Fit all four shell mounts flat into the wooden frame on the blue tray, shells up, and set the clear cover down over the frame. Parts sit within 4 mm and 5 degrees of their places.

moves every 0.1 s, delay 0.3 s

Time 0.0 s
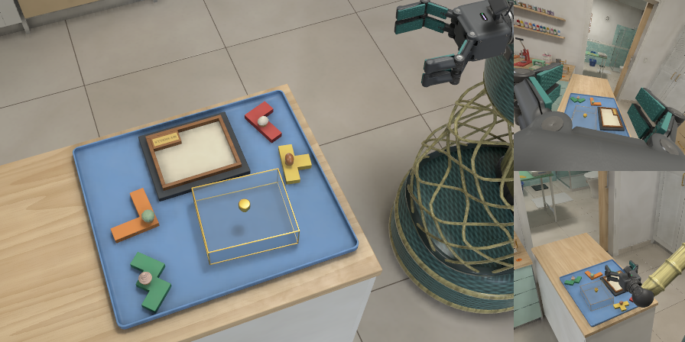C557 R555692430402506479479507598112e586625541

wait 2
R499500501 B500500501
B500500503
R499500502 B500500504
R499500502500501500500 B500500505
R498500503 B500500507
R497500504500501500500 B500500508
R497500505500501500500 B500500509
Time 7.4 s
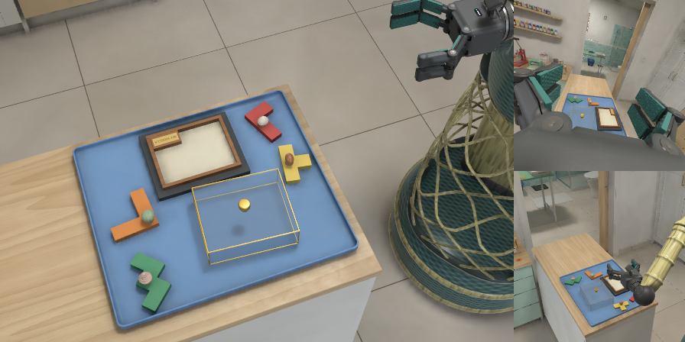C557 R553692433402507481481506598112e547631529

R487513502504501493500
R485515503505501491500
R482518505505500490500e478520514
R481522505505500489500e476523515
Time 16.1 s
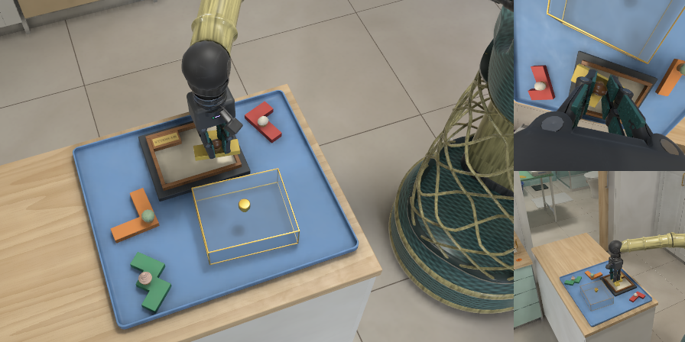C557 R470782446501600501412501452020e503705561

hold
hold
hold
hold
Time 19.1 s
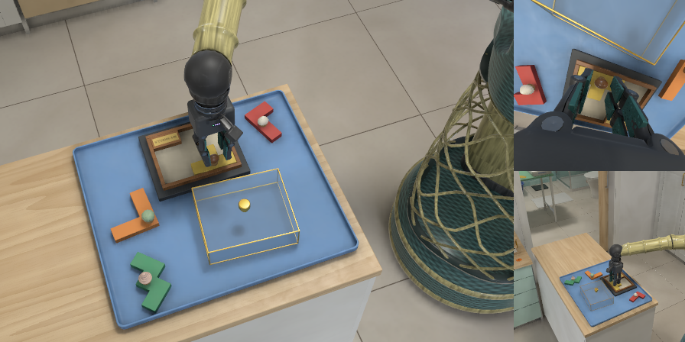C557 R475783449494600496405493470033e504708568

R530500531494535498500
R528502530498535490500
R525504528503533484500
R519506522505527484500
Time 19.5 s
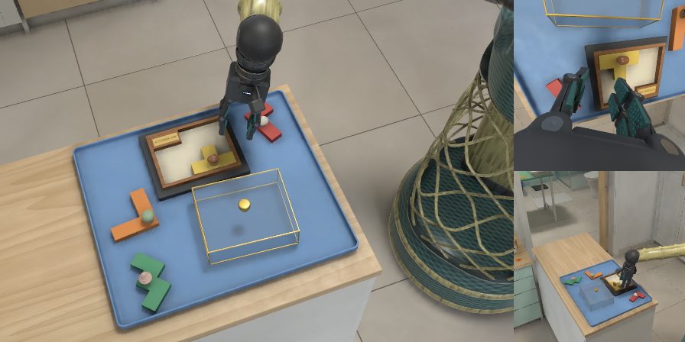C557 R489780464481598491405484528046e510723588

R514508516505519488500
R509508511504512492500
R505508506502507496500
R503506502
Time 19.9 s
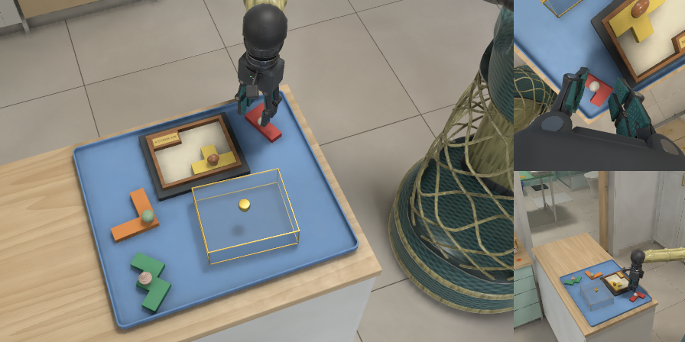C557 R496782472497600498419498558046e513729593

hold
hold
hold
hold
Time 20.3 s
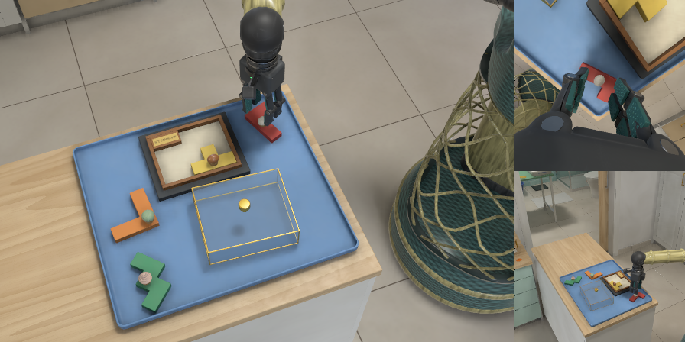C557 R498785474500600500422500563046e513730594

hold
R501509500500501500500
R501519501
R501522502
R501518501
R501511500
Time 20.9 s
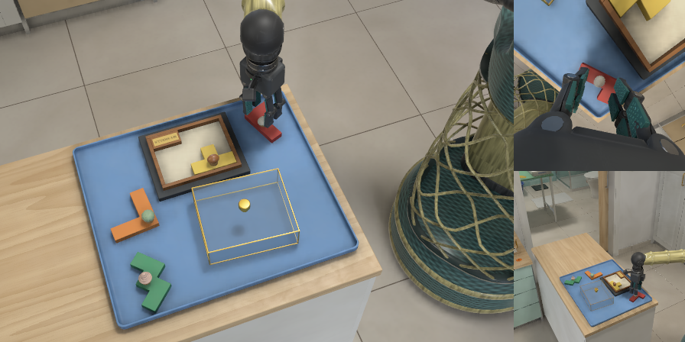C557 R498789474500600500423500564046e513730594

R501506500
hold
hold
R500500499500500500460
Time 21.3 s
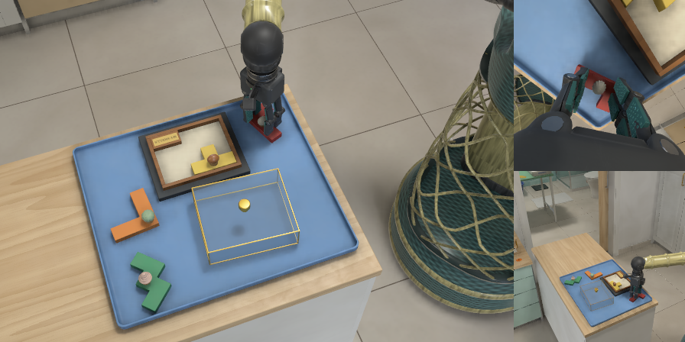C557 R498795475500600500423500564046e513731594

R501500499500500500460
R501499500500500500460
R501499500500500500470
hold
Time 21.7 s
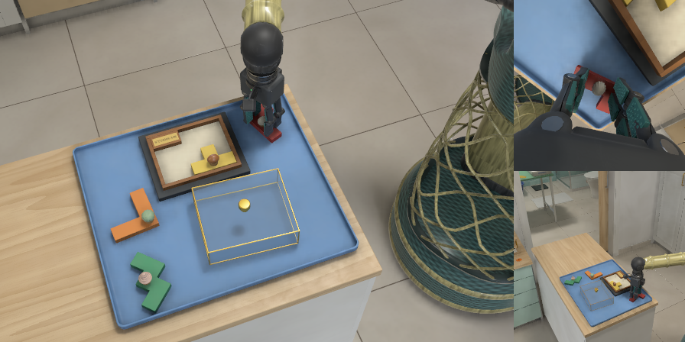C557 R498795474500600500423500564020e513731594

hold
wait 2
R499487499
R495473497500501500500
R486462492501503500500
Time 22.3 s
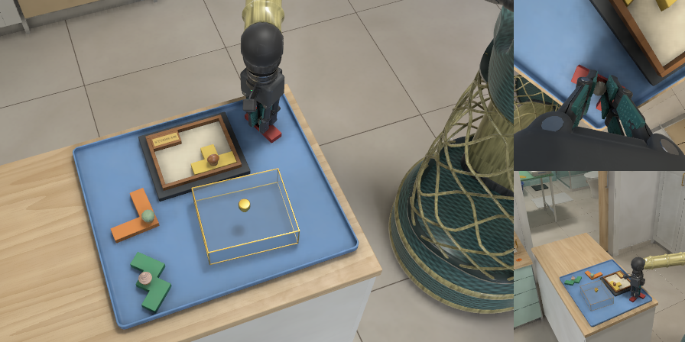C557 R498795475500600500423500564019e513731594

R476459485501505500500
R465467478501507500500e489470473
R456478474500509501500e489469469
R451489471500510501500e489469465
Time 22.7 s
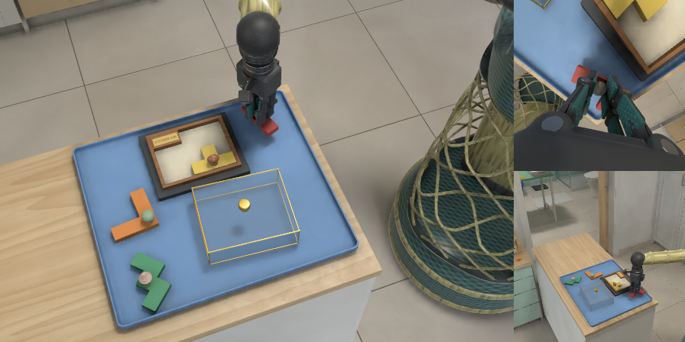C557 R493783472500600500425500566019e511724590

R449495471500510501500
R449500470499510501500
R450504470499510501500
R453512473500510501500
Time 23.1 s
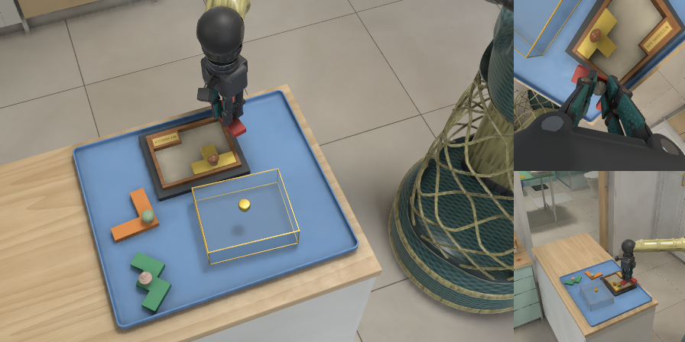C557 R471774460501600501436500577019e506711574

R458519476500509502500
R471522483499506502500
R485520491499503501500
R494515497
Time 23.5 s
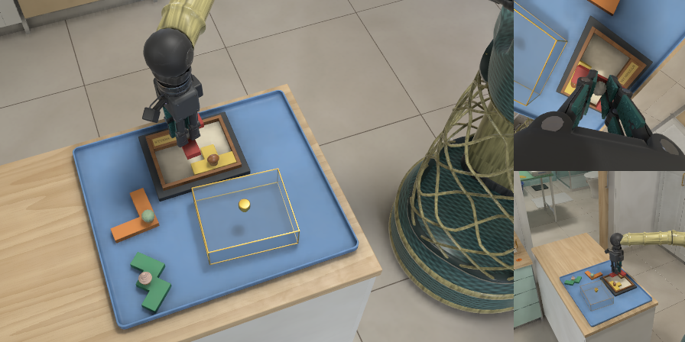C557 R452778449502600501447500585019e502704555

R499510500
R501505500
hold
hold
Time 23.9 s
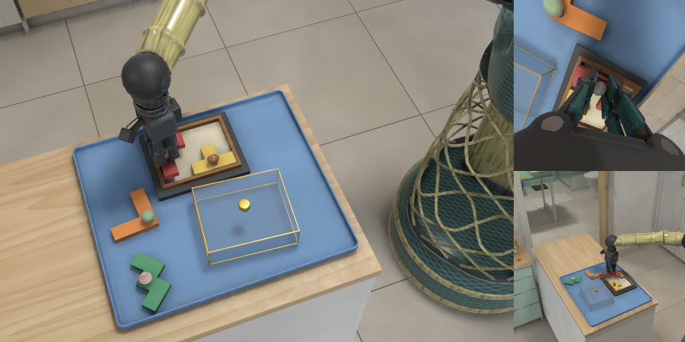C557 R446786446501600500450500587019e500705550

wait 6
R501500501
R501501501
R501502501
R501502500
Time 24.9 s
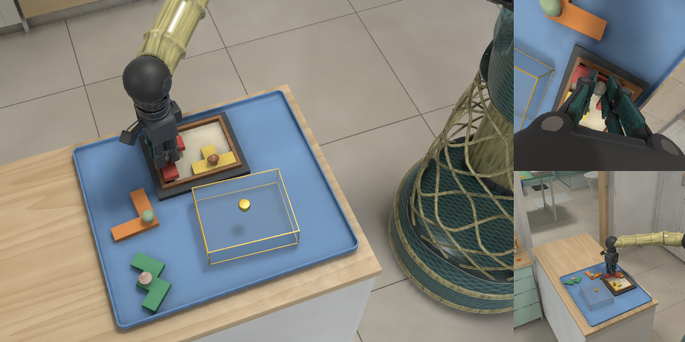C557 R446787446501600500450500587019e500705551

hold
R501500500
R501502500
R500504500
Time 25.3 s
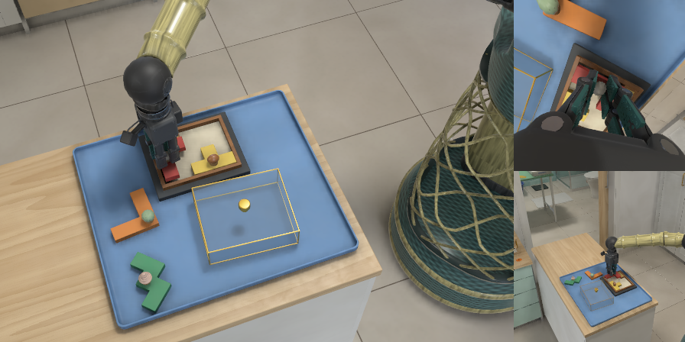C557 R446788446501600500450500587019e500705551

R499506500
R498506500
R498505500
R500504500
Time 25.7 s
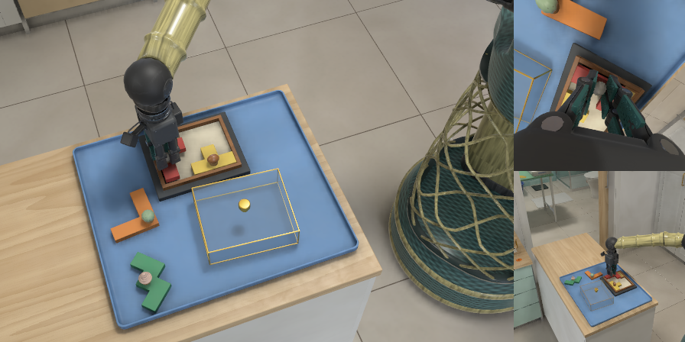C557 R446789446501600500450500587019e500706550

R500502500
hold
hold
R500500500500500501514
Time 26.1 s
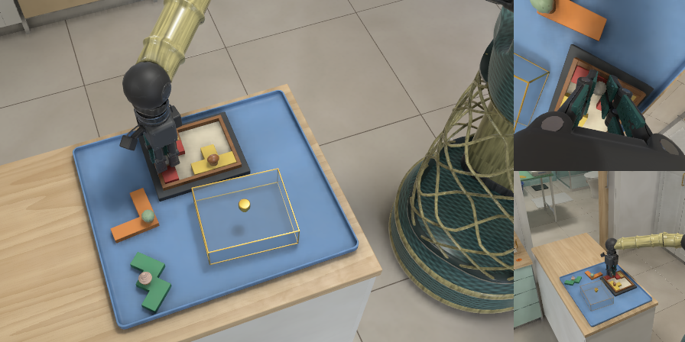C557 R445792446501600500450500587019e500706550

hold
hold
hold
R501491500
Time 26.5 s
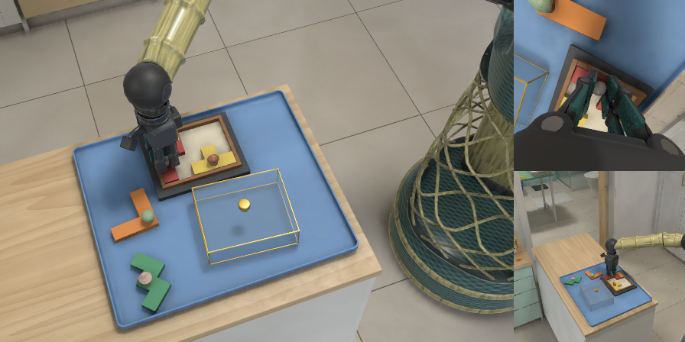C557 R445792446500600500450500587032e500707550

R501478500
R501471489498502504500
R501472469494506511500
R501479452490509516513
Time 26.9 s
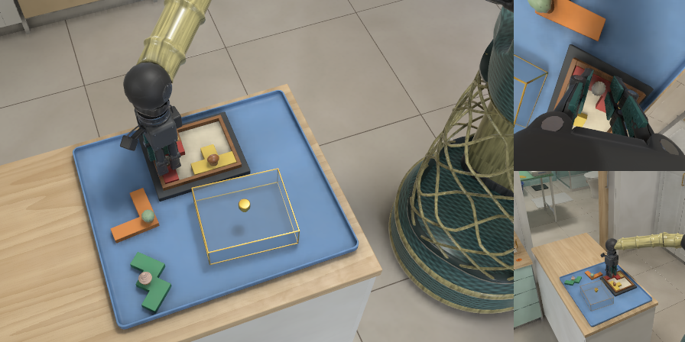C557 R445789446500600500450500587033e500705551

R502488443487511519500
R500495439486512516500e499493472
R499498439488511508500
R496501439494511499500
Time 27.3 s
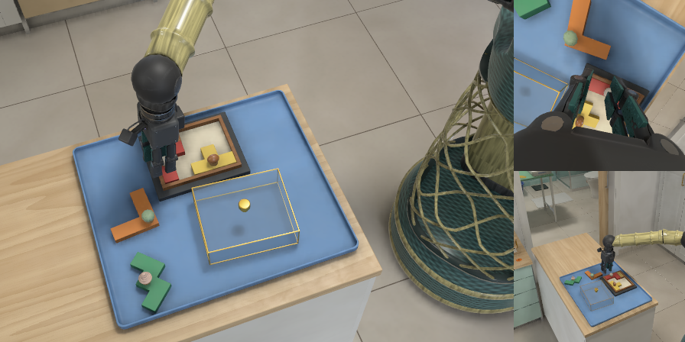C557 R445779431482598491459501591042e501699545

R494501439500511490500
R495501443504509486500
R495503452507508485500
R495505459508507486500
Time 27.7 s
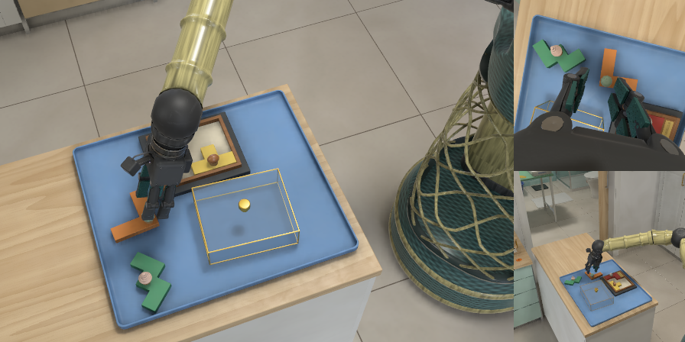C557 R443779405473595483475510596046e500697520

R497508465507506489500
R498510472506505492500
R499509483503503496500
R500508492501501499500
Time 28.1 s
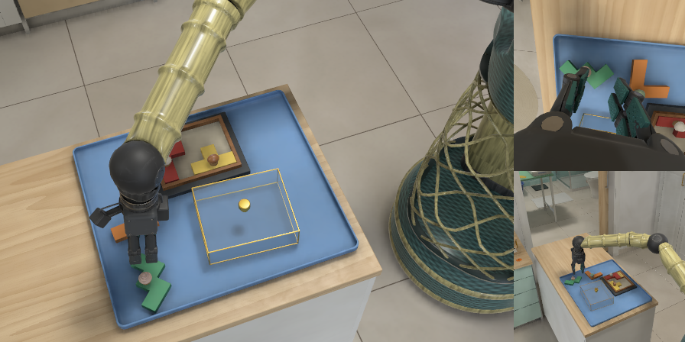C557 R440781384496600497490503599046e505705487

R500505498
hold
hold
hold
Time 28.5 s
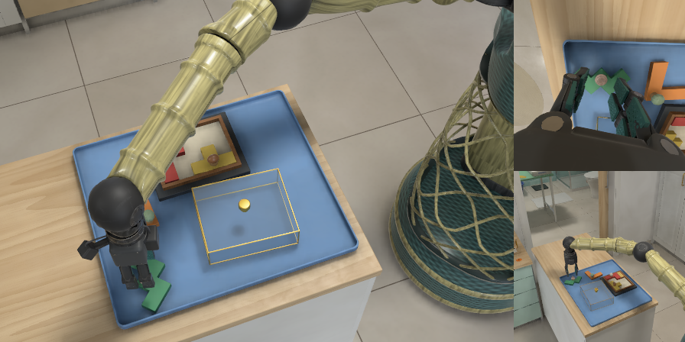C557 R439784379500600500492500600046e507711477

hold
hold
R501509503
R501519505
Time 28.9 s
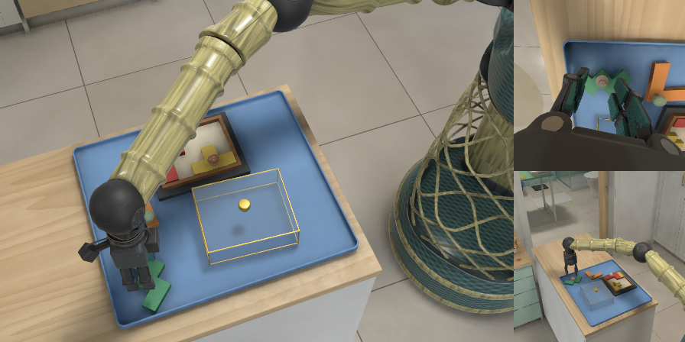C557 R439785378500600500492500600046e507710477

R500522505
R500518502
R501511500
R502506499
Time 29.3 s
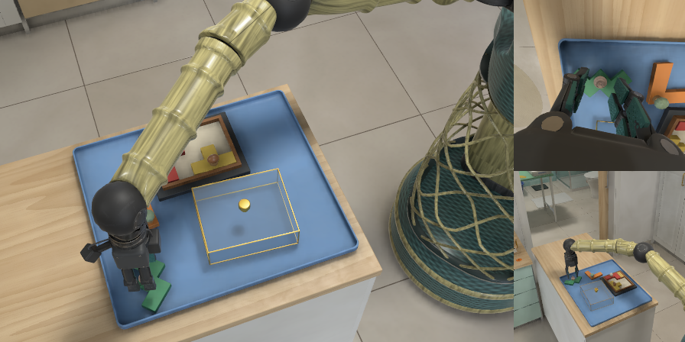C557 R439790380500600500492500600046e506713479

hold
hold
R500499500500501500460
R500499500500501500460
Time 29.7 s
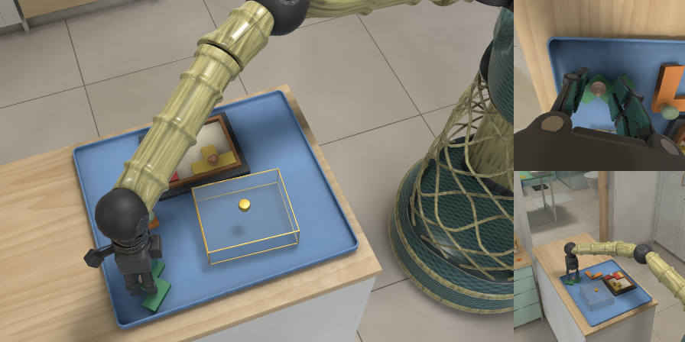C557 R439795380500600500492500600046e506714478

R501499500500500500460
R501499500500500500471
hold
hold
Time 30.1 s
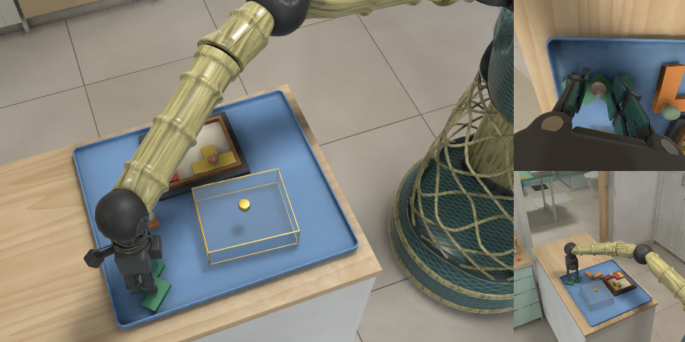C557 R439795380500600500493500600022e506714478

hold
hold
R501485502500498500500
R502471506500494500500
R506461518500483500500
